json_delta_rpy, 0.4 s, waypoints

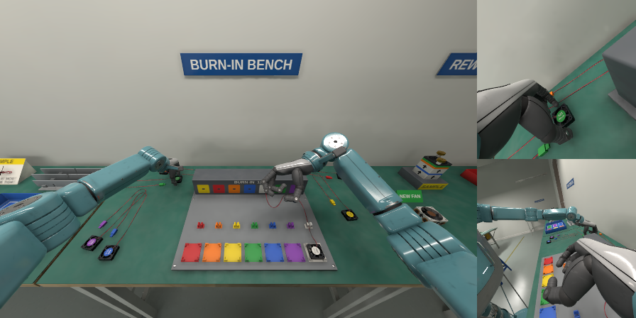R 454 -107 168, -75 34 -57, 41 91 0, 14, tips 18 26 107, 18 67 108, 6 43 74. L 712 286 8, 3 0 -100, -99 -10 -3, 34, tips 15 -13 124, 15 -80 126, 6 -44 74. Base. Head 0 37. Camera 175 0 517, 80 0 -60, 0 -100 0

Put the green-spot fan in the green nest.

{"right": {"position": {"x": 0.7, "y": -0.2, "z": -0.7}, "grip": 0.14, "thumb": {"thumb_x": -0.4, "thumb_y": -0.1, "thumb_z": 0.1}, "index": {"index_x": -0.2, "index_y": 0.3, "index_z": 0.1}, "middle": {"middle_x": 0.0, "middle_y": 0.0, "middle_z": -0.6}}, "left": {"position": {"x": -0.2, "y": 0.0, "z": -3.9}, "rotation": {"roll": 0.1, "pitch": 0.0, "yaw": 0.4}, "grip": 0.17, "thumb": {"thumb_x": 0.0, "thumb_y": -4.9, "thumb_z": 0.0}, "index": {"index_x": 0.0, "index_y": 5.0, "index_z": 0.0}, "middle": {"middle_x": 0.0, "middle_y": -0.1, "middle_z": -1.3}}, "base": {"forward": 0.1, "left": 0.2, "turn_left": 0.0}}
